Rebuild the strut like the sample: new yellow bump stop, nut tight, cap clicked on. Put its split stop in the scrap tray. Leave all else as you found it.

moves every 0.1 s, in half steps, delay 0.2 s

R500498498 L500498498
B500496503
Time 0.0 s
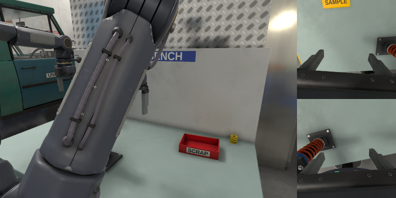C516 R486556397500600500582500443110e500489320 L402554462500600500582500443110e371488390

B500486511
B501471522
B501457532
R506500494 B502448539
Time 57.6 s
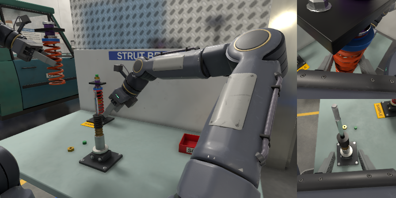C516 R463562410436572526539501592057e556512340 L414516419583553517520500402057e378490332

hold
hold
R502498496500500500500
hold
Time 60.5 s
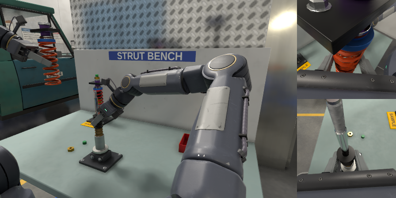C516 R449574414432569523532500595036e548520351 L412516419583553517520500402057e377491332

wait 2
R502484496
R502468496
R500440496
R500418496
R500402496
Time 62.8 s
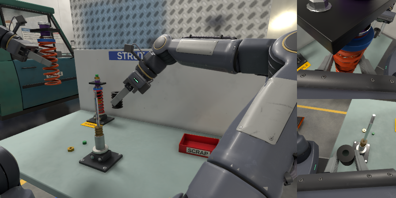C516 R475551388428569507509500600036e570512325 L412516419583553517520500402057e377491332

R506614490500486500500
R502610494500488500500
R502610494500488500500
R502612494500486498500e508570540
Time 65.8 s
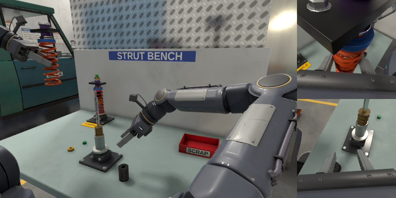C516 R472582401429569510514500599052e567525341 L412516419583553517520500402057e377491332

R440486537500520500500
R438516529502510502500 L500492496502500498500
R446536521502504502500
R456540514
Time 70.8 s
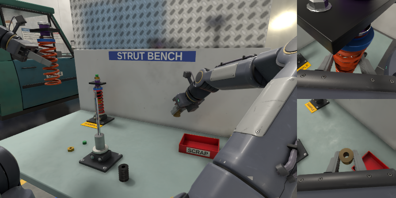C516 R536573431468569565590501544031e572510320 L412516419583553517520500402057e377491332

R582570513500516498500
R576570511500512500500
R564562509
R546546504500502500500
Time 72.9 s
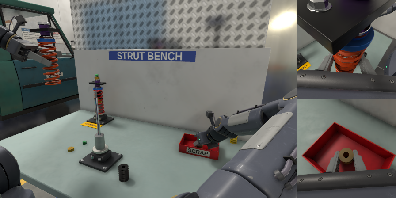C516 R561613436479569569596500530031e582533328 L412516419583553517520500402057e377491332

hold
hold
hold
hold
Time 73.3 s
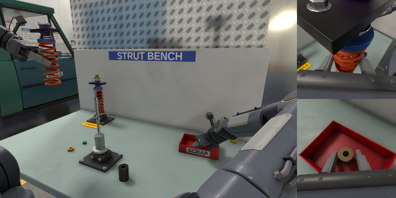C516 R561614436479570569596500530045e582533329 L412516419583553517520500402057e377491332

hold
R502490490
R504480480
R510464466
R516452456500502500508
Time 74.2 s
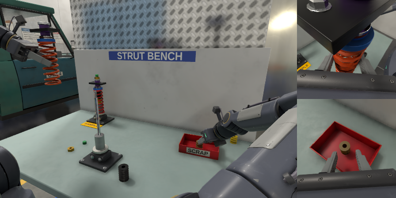C516 R567602426481570569597500526045e583523317 L412516419583553517520500402057e377491332

R586482529500526500500
R596490535500530500500
R602500535500532500500
R600510533500532500500e496528538
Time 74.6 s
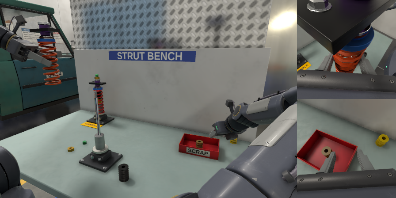C516 R584597432494569572600500509053e582522319 L412516419583553517520500402057e377491332

R588518531500528500500
R576520525500524500500
R554516517502518500500
R534510508502512498500
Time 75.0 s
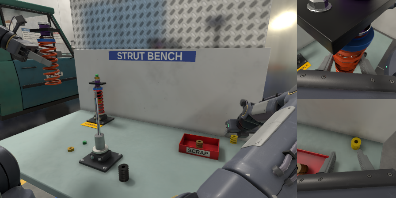C516 R601600438507570571600500490053e581527325 L412516419583553517520500402057e377491332

R514504502
R504500500
hold
R500498498
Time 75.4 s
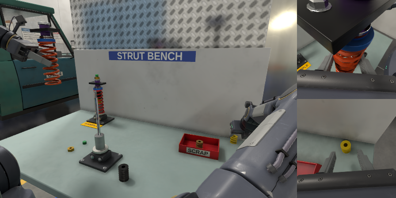C516 R608603440512569571599500483053e580530329 L412516419583553517520500402057e377491332

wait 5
R498506504
R500514514
R502526526
R506536534
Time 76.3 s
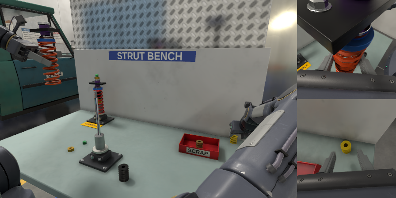C516 R607604441512569571599500483053e580532330 L412516419583553517520500402057e377491332

R504538536
R504530532500500500500
R504520522
R504514514
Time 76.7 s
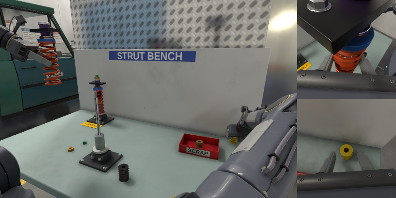C516 R608612449512569571599500483053e579542337 L412516419583553517520500402057e377491332

R502506506
hold
hold
R500500498500500500472
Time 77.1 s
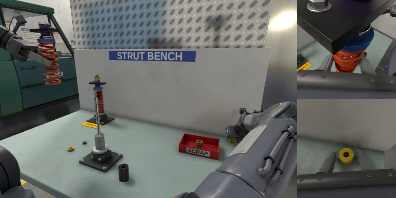C516 R609614451512569571599500483053e578546339 L412516419583553517520500402057e377491332

hold
hold
hold
hold
hold
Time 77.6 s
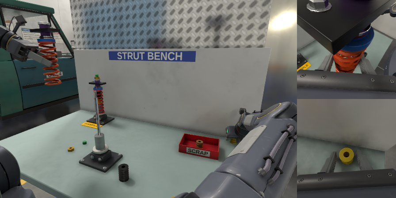C516 R609614451512569571599500483034e578546339 L412516419583553517520500402057e377491332

hold
hold
R500498496500500500493
R500498496500500500504
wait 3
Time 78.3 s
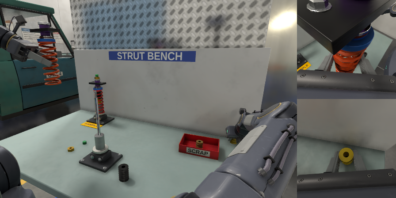C516 R609614451512570571599500483031e578546339 L412516419583553517520500402057e377491332

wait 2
R500484498
R498468498
R486446496500496500500
R470432492500492500500
R444428487500486500500
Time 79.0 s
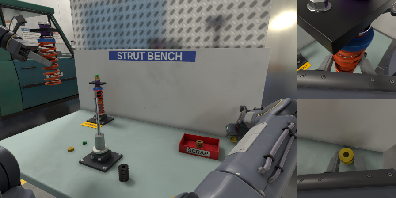C516 R608608451511570571599500484031e578542338 L412516419583553517520500402057e377491332

R418436481500478500500
R402442479500474500500
R402444477500474502500
R402444477500474502500
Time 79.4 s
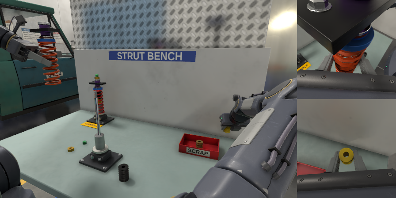C516 R592595448502570572600499498031e577528332 L412516419583553517520500402057e377491332

R400442477500474502500
R398442477500472500500
R402444477500474500500
R404444477500474500500
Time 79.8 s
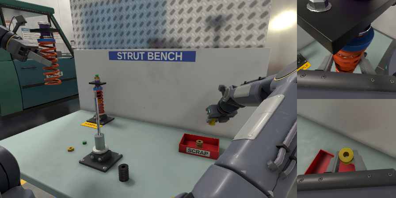C516 R571583443488570571599500517031e575518326 L412516419583553517520500402057e377491332

R402444477500474502500
R402444475500474502500
R402444475500474500500e490482490
R400442475500474500500
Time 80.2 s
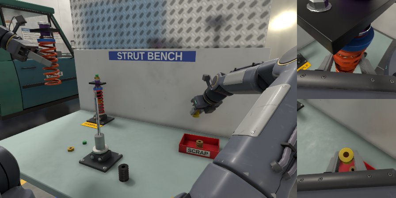C516 R550571439475570567594500535031e572512323 L412516419583553517520500402057e377491332

R404444475500474500500
R404444475500474500500
R402444473502474500500
R402444473500474502500
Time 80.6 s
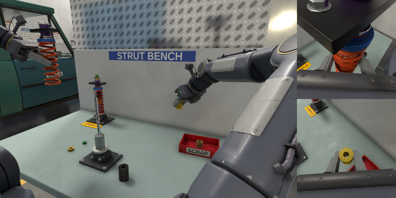C516 R529559434463570561585500552031e568508322 L412516419583553517520500402057e377491332

R404444473500474502500
R404446475500474500500
R402448473500474500500
R398452473500474500500
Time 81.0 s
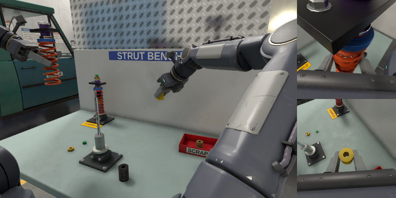C516 R508548429452570553574500568031e563505324 L412516419583553517520500402057e377491332

R400456473500474502500
R398462471500474502500
R398466471502474500500
R396470469502474500500
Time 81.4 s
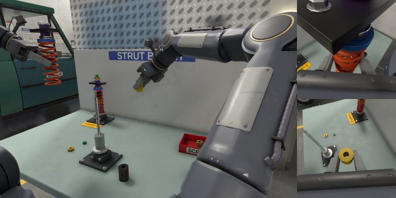C516 R486539424442570542559500581031e557503330 L412516419583553517520500402057e377491332

R394472469500474500500e458510544
R396480471500474500500
R400484471500474502500
R420492475500480502500
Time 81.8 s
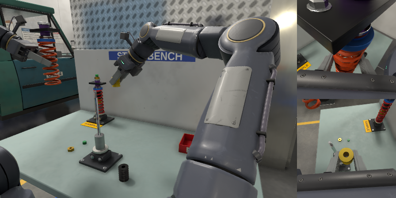C516 R463533418435570530542500591031e547505338 L412516419583553517520500402057e377491332

R440502481500486500500
R466512488502492500500
R488516492
R500512496
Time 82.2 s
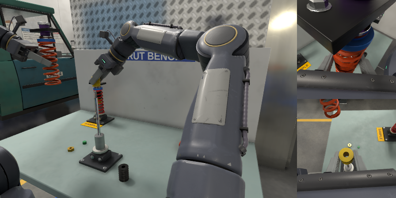C516 R449534414432570523532500595031e540506343 L412516419583553517520500402057e377491332

hold
hold
hold
R502502496
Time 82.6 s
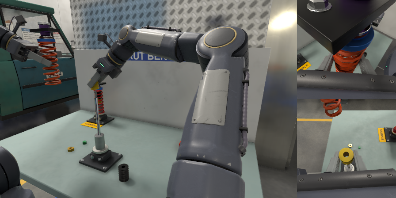C516 R449536414432569523531500595031e541507343 L412516419583553517520500402057e377491332

R502506496
R504510498
R502512498
R502512498
R502510496
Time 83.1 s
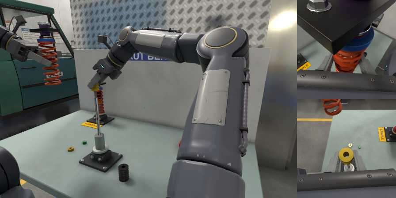C516 R449538414432569523532500595031e542507343 L412516419583553517520500402057e377491332

R502510496
hold
hold
hold
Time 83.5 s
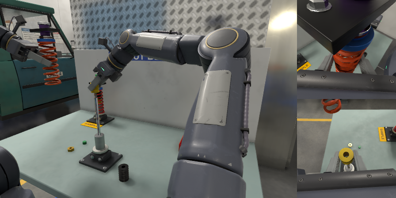C516 R449539414431569523532499595031e542507343 L412516419583553517520500402057e377491332

R502516498
R502530498
R502548498
R500562498
R502578498
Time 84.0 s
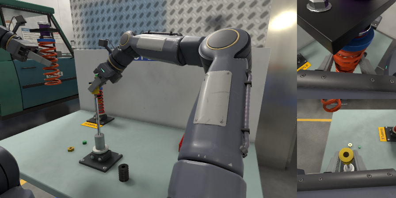C516 R449541414431568524532499595031e543508344 L412516419583553517520500402057e377491332

R502590498
R502600498
R502600496
R502604496
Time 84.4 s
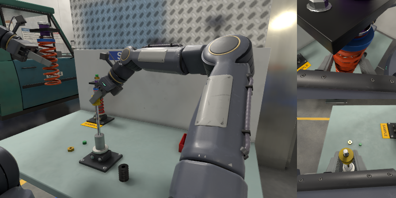C516 R449555414431568524532499595031e546512346 L412516419583553517520500402057e377491332

R502598496
R502586498
R502572498
R502558496
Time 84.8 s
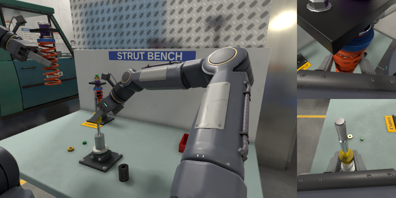C516 R449574414431568524532499595031e547519350 L412516419583553517520500402057e377491332

R502552496e500528518
R502546498e500526516
R502538498
R502528496
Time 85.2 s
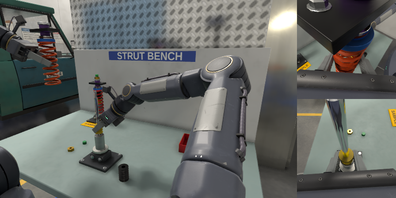C516 R449583414431569523532499595031e548523353 L412516419583553517520500402057e377491332

hold
R502520496
R502512496
R502504496
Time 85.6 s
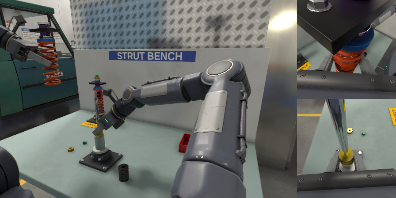C516 R449584414430568524532499595031e548524353 L412516419583553517520500402057e377491332

R502498496498498496519
R502496496
hold
hold
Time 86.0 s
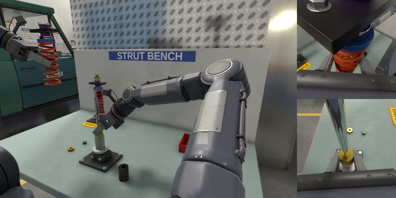C516 R449584414431569523531500595031e548523353 L412516419583553517520500402057e377491332

hold
hold
hold
hold
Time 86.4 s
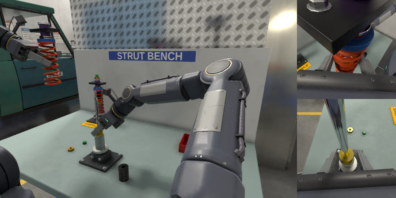C516 R449584414431569523531500595050e548523352 L412516419583553517520500402057e377491332

R510490496
R520478492
R538462484
R550450481500500500506
R558454475500498500500
R560470471500492500500
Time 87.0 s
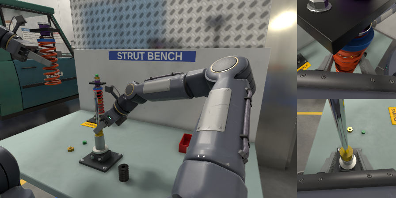C516 R454578413432569523531500595050e553519347 L412516419583553517520500402057e377491332

R556500465500484500500
R552532461500478500500
R553556453500474500500
R559570449500470500500
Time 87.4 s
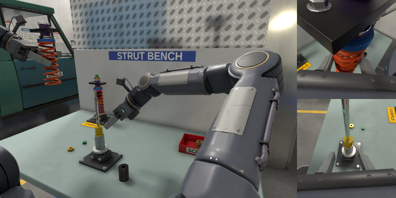C516 R466575406430569517524499597056e563521341 L412516419583553517520500402057e377491332

R563574445500468500500
R563572445500466500500
R557566449500470500500
R550560455498474500500
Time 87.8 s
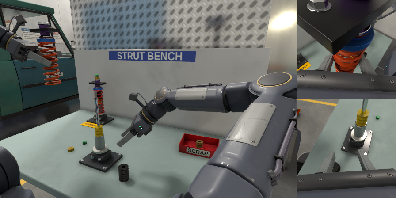C516 R479590396428569502502499600056e575534338 L412516419583553517520500402057e377491332

R536544466498480500500
R522524480500488498500
R510510490
R504502494500498500500
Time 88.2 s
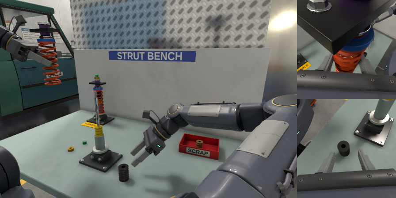C516 R487600388428569490486500599056e579541336 L412516419583553517520500402057e377491332

hold
hold
R494506498
R484514496
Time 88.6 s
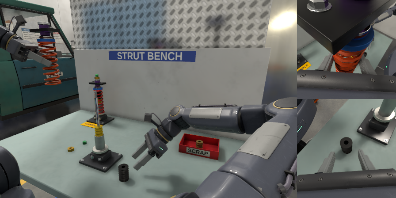C516 R489602387429569488483500599056e580541336 L412516419583553517520500402057e377491332

R470526492e492520518
R462536490
R462536492
R466532492
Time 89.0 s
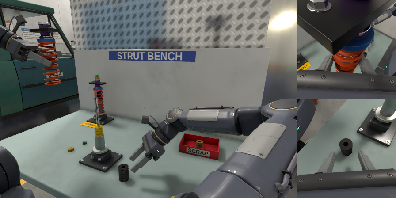C516 R484606386429569488483500599056e578545340 L412516419583553517520500402057e377491332

R476524494
R484516494
R492506496
hold
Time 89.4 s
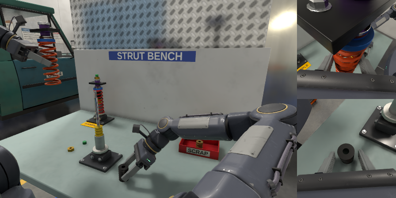C516 R477613385429569488483500599056e575547343 L412516419583553517520500402057e377491332

hold
R502498498500500500477
hold
hold
hold
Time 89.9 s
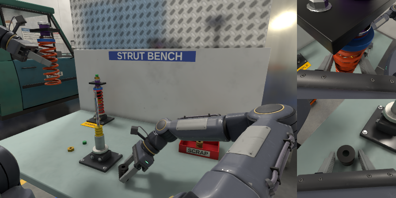C516 R477613385429569488483500599056e575547343 L412516419583553517520500402057e377491332

hold
hold
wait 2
R502486498
R502468498
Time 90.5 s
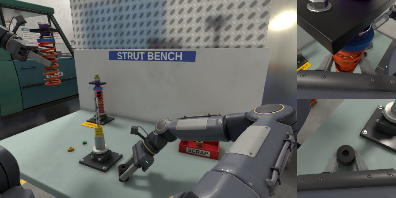C516 R477613385429569488483500599036e575547343 L412516419583553517520500402057e377491332

R500438498502502500500
R498412500500506500500
R500394500500510500500
R500388500500512500500
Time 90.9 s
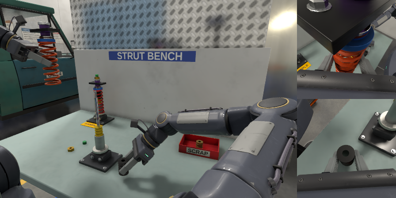C516 R477601385429570490485500599036e575540341 L412516419583553517520500402057e377491332

R498386500500514500500
R498386502500514502500e494442466
R498380504500514502500e492444466
R498382504500514502500e488444466
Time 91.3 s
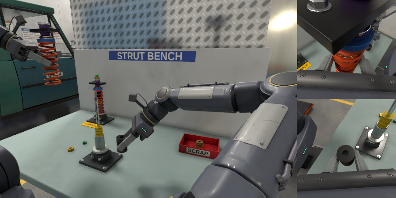C516 R476578386428570497495500600036e574525333 L412516419583553517520500402057e377491332

R492386508500516500500e480446472
R486388514500518500500
R474396526500518500500
R462400540500518502500
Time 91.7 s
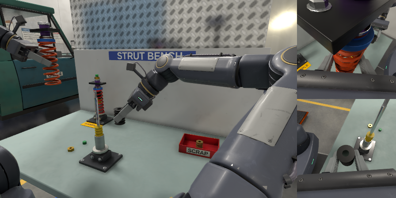C516 R474553388429570505507500600036e569513327 L412516419583553517520500402057e377491332

R445416553500520502500
R435436563502520500500
R427454571502518500500
R427470573502516500500
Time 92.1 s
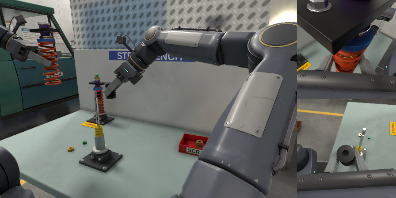C516 R464535399430570515521500598036e557506332 L412516419583553517520500402057e377491332

R439488561502514500500
R454502546502510500500
R474514526502506502500
R490520510
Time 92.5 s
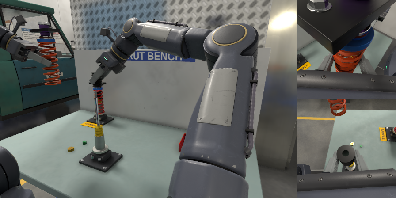C516 R450532413432570522530500595036e542506342 L412516419583553517520500402057e377491332

hold
R502504498500500500500
hold
hold
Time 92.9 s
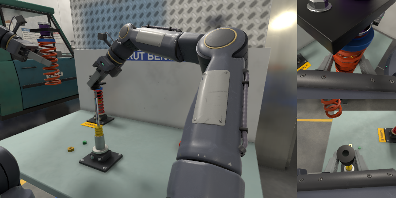C516 R449535414431569523531500595036e541507344 L412516419583553517520500402057e377491332

R502504496
R502510496
R502518496
R502524496
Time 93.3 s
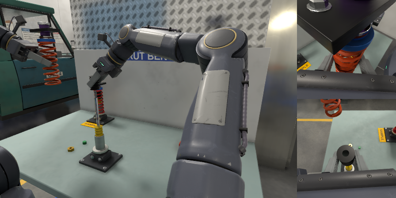C516 R449536414432569523531500595036e541507344 L412516419583553517520500402057e377491332

R502534496
R502542498
R500552498e512520512
R500558496e512522514
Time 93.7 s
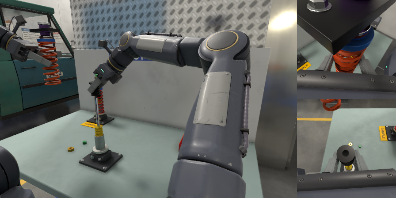C516 R449543414432569523531500595036e543509344 L412516419583553517520500402057e377491332

R502568496e514524514
R502580496e512526516
R502578498e510528516
R502576498e506528516
